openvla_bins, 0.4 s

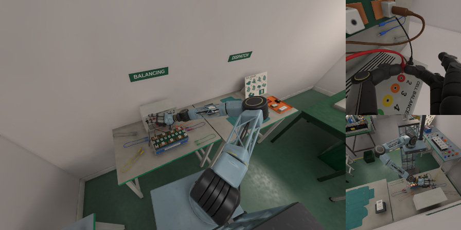R -149 75 1031, -90 26 34, -43 -49 -76, 4, tips 0 -16 159, 30 93 177, 0 11 161, -30 93 177. Camera 953, 0 -71 -71

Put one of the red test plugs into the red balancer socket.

119 115 143 128 128 128 1 128 128 128 128 128 128 128 128 128 128 128 128
